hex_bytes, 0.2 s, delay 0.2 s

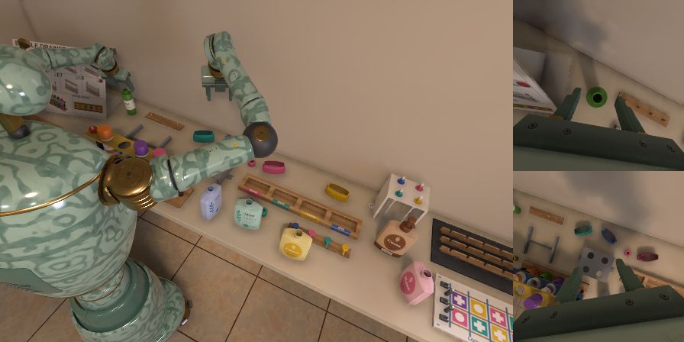R -82 569 847, -4 95 30, 99 1 12, 62. L -540 758 1152, 7 91 40, 98 0 -19, 62. Base. Camera 902, 6 74 67, 100 -8 0

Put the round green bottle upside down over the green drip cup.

8008008008008008007057BE8008A38008008006F8800800800
